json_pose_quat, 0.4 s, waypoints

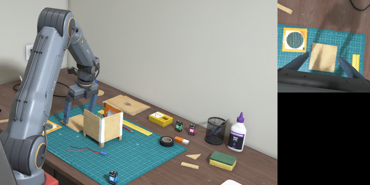R 619 350 35, 1 19 -98, 100 -3 0, 128. Camera -585 -998 937, 71 59 -39, 67 -74 8
{"arm": {"position": [0.619, 0.350, 0.035], "rotation": [0.068, -0.716, -0.691, -0.070], "gripper": 0.128}}

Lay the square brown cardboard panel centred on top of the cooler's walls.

{"arm": {"position": [0.619, 0.349, 0.015], "rotation": [0.067, -0.716, -0.692, -0.071]}}
